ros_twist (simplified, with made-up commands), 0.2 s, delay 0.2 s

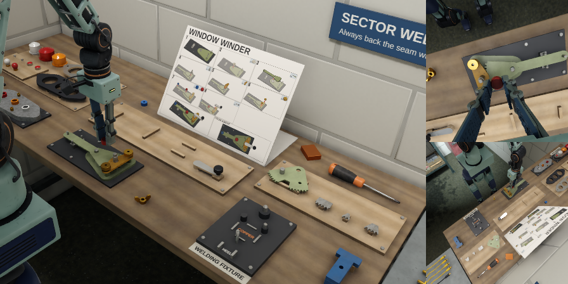R 404 133 100, 1 -1 -100, -1 100 -1, 25. Base. Camera -213 -705 798, 65 50 -58, 63 -77 4

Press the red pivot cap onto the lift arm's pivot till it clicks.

twist: {linear: {x: -0.010, y: 0.038, z: -0.067}, angular: {x: 0.01, y: 0.01, z: 0.06}}
gripper: {position: 0.018}
cmd_vel: {linear: {x: 0.000, y: 0.000}, angular: {z: 0.00}}
